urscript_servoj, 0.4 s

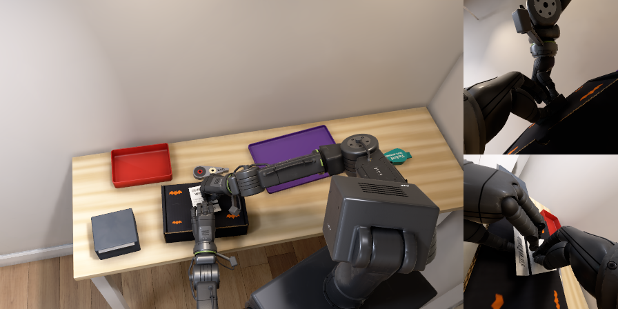R joints 60 33 -92 98 28 -43 52, 518 -23 886, 9 6 -99, 81 58 11, 0, tips 12 38 103, 18 42 105, 3 41 105, -10 42 102, -23 44 92. L joints -8 9 -28 97 5 10 -1, 480 3 904, 75 -40 -53, -47 25 -85, 18, tips 13 -23 105, 18 -54 106, 4 -52 105, -10 -51 102, -24 -52 92. Torso joints 814. Base. Camera -7 291 2054, 45 -33 -83, -54 -84 4
servoj([1.0463, 0.5695, -1.6088, 1.7082, 0.4833, -0.7555, 0.9076]) # right
rq_move(255) # right
set_thumb([0.012, 0.038, 0.103]) # right
set_index([0.018, 0.042, 0.105]) # right
set_middle([0.003, 0.041, 0.105]) # right
set_ring([-0.010, 0.042, 0.102]) # right
set_little([-0.023, 0.044, 0.092]) # right
servoj([-0.1343, 0.1610, -0.4873, 1.6869, 0.0927, 0.1663, -0.0179]) # left
rq_move(199) # left
set_thumb([0.013, -0.023, 0.105]) # left
set_index([0.018, -0.054, 0.106]) # left
set_middle([0.004, -0.052, 0.105]) # left
set_ring([-0.010, -0.051, 0.102]) # left
set_little([-0.024, -0.052, 0.092]) # left
set_torso([0.814])
set_base([0.000, 0.000, 0.0000])

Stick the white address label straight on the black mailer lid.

servoj([1.0416, 0.5672, -1.6109, 1.7011, 0.4800, -0.7509, 0.9077]) # right
set_thumb([0.014, 0.046, 0.099]) # right
set_index([0.017, 0.035, 0.102]) # right
set_middle([0.003, 0.039, 0.104]) # right
set_ring([-0.010, 0.043, 0.102]) # right
servoj([-0.1270, 0.1580, -0.4862, 1.7009, 0.0934, 0.1444, -0.0173]) # left
rq_move(197) # left
set_thumb([0.012, -0.022, 0.103]) # left
set_index([0.018, -0.053, 0.106]) # left
set_middle([0.004, -0.053, 0.105]) # left
set_ring([-0.010, -0.053, 0.102]) # left
set_little([-0.024, -0.056, 0.092]) # left
set_base([0.000, 0.000, -0.0001])
